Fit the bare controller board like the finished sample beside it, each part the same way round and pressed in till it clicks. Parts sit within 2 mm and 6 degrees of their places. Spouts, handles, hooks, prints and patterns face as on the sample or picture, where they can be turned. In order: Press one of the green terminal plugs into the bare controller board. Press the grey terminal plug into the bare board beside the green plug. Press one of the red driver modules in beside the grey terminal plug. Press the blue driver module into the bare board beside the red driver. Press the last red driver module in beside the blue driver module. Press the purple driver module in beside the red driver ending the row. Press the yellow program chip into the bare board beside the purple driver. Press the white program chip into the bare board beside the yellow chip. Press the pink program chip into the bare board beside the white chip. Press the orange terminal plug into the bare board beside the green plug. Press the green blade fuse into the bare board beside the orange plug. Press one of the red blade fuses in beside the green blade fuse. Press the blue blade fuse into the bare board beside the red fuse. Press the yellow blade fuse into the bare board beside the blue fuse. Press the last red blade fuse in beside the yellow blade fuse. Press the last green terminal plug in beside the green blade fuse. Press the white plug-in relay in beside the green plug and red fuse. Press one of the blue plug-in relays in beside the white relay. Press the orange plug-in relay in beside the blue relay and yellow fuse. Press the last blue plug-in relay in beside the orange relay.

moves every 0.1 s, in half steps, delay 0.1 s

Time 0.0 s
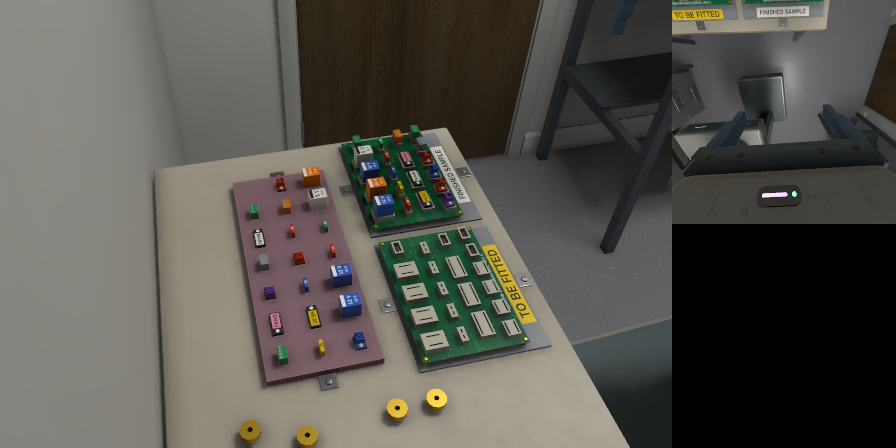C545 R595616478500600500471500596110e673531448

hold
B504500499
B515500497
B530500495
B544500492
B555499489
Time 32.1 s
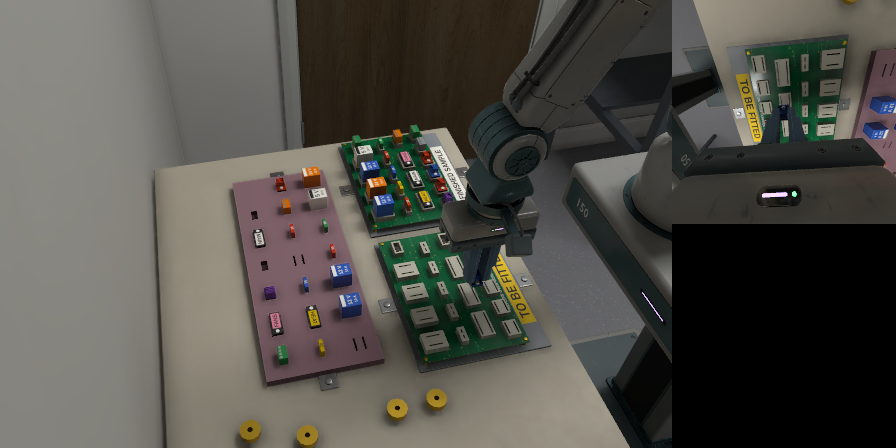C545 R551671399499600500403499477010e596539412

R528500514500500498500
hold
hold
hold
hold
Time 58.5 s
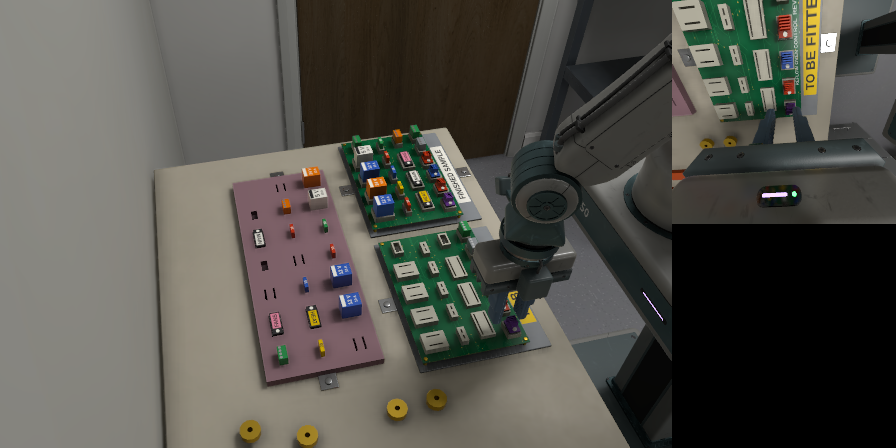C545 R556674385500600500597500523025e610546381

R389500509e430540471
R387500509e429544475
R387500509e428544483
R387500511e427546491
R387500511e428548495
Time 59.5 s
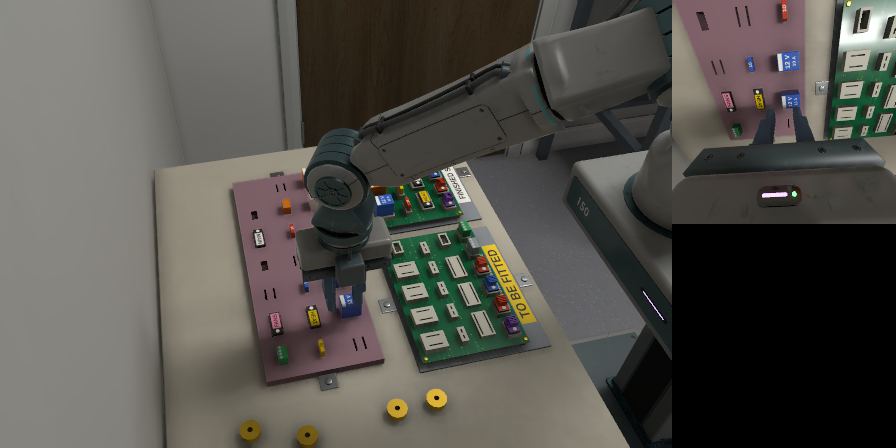C545 R501674389501600500597499523025e575569376

R471498502
R490498500
hold
hold
hold
R500526500
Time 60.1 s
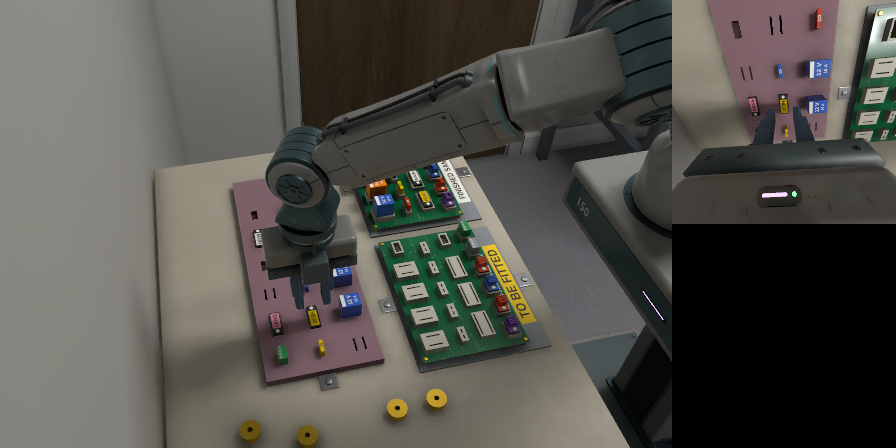C545 R493674389500600500597500523025e569573377

R500546500
R500550502500500500500
R500530500
R502514500
hold
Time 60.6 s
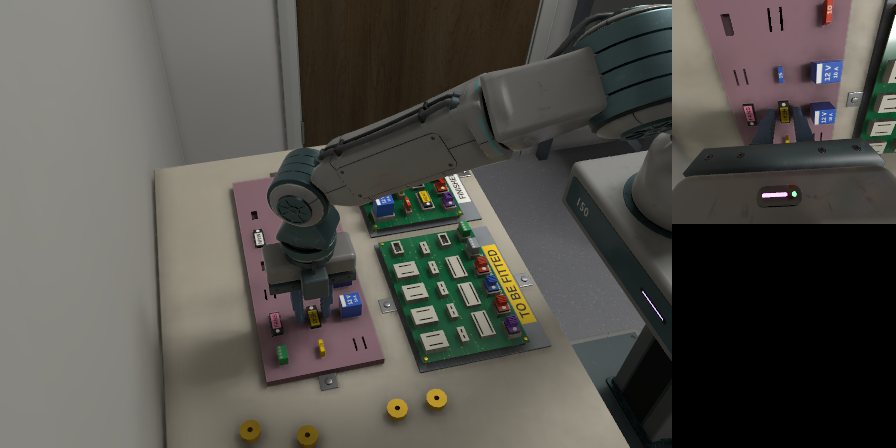C545 R493681389500600500597500523025e567577376

hold
hold
R500502500500500500475
hold
hold
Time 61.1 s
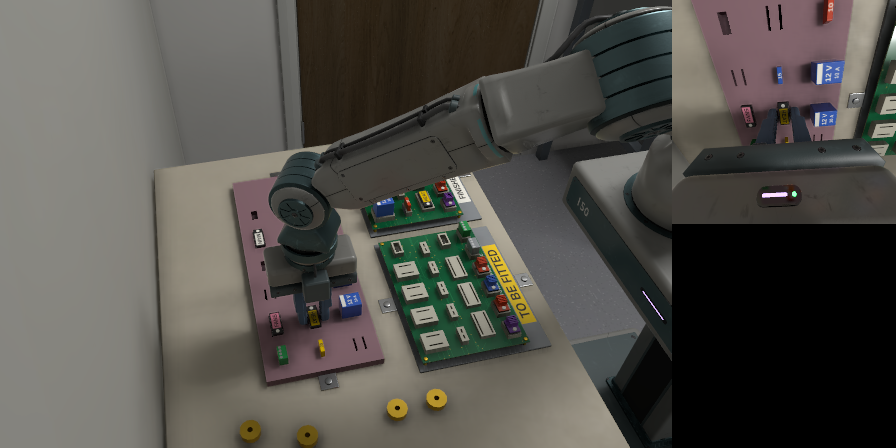C545 R493682389500600500597500523013e567577376

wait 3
R500482500
R502464500500496500500
R510456500500476502500
R524464500500452500500
R543474498500422500500
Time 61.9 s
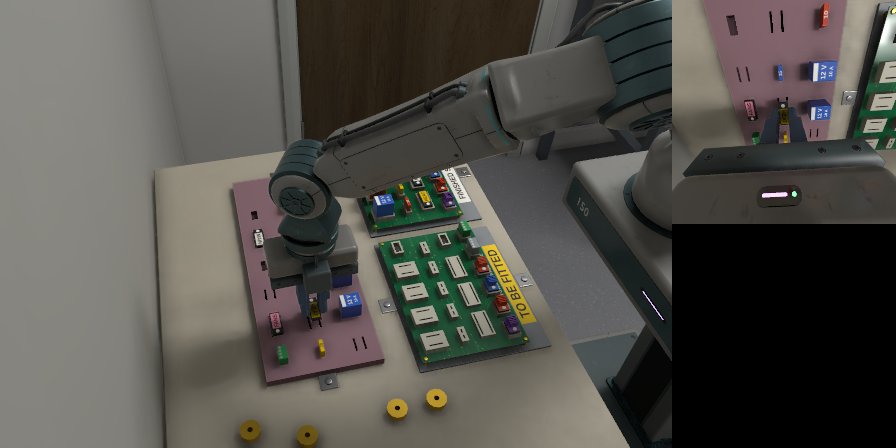C545 R494677389500600500596500528012e569574377

R559480497500402500500e537444526
R569488496500390500500e540442530
R574496495500388500500e537444534
R576500495500388498500e532448539
R575500497500388498500e532452541
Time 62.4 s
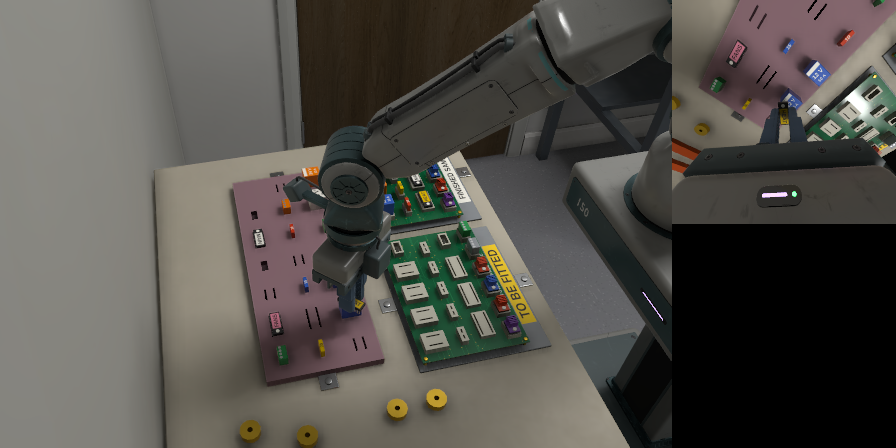C545 R508673388499600500545500589012e578560384

R576500495500388500500e530456541
R576500495498388500500e530458541
R576500495500388500500
R573500497500388500500
R574500495500388500500
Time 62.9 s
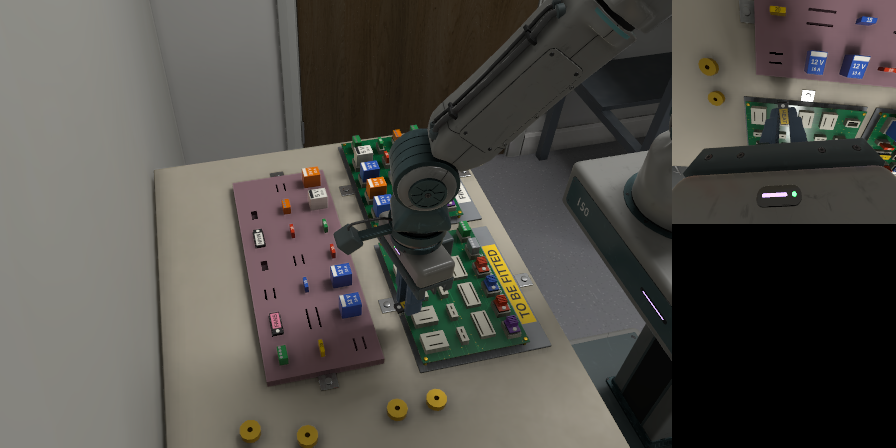C545 R527673387500600500451500587012e585548394

R576500495500388498500
R576500495500388498500
R574500495500392500500
R557500499500408500500
R541500498500430500500
